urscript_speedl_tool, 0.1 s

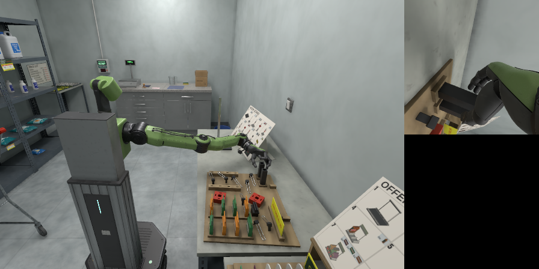R 346 645 981, -6 33 -94, 100 0 -6, 49, tips 15 15 124, 23 79 126, 6 79 126, -10 40 66. Base. Camera 1579, 0 42 91, 100 -1 0

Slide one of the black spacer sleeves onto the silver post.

speedl(in_tool([0.000, 0.000, 0.000, 0.00, 0.00, 0.00]), a=5)
rq_move(127)
set_thumb([0.000, 0.028, -0.004])
set_index([0.000, -0.020, 0.000])
set_middle([0.000, -0.025, 0.000])
set_ring([0.000, 0.000, 0.000])
set_base([0.000, 0.000, 0.00])
